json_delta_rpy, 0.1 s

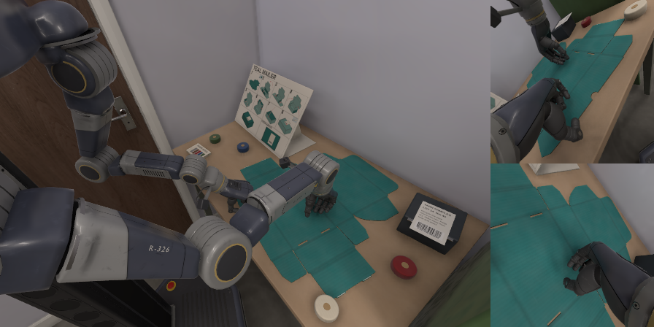R 561 33 35, -27 -16 -95, 73 61 -31, 24, tips 15 28 124, 21 66 126, 4 66 125, -12 67 122, -28 69 109. L 366 96 27, 9 -2 -100, -97 21 -9, 28, tips 16 -17 107, 16 -76 107, 6 -43 74, -10 -40 66, -21 -39 59. Base. Camera 330 -366 649, 9 74 -66, 97 -22 -12

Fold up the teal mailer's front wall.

{"right": {"position": {"x": 0.0, "y": -0.2, "z": -2.1}, "grip": 0.24}}
